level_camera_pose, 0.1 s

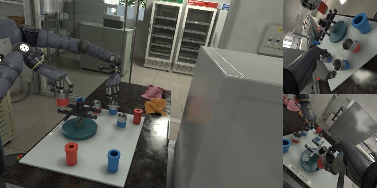R -310 379 778, 19 98 1, 98 -19 6, 43, tips 15 18 124, 24 75 125, 6 76 125, -10 42 56, -22 42 51. L -98 476 992, 31 95 -9, 29 0 96, 45, tips 15 -17 124, 24 -77 125, 6 -77 125, -10 -41 66, -21 -39 60. Camera 599, 5 40 92, 99 -13 0
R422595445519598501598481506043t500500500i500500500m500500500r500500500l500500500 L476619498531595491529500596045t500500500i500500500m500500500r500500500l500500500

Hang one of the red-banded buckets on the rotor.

R422596450521598498598479494028t505543484i497479494m499479492r500500501 Lt501500500
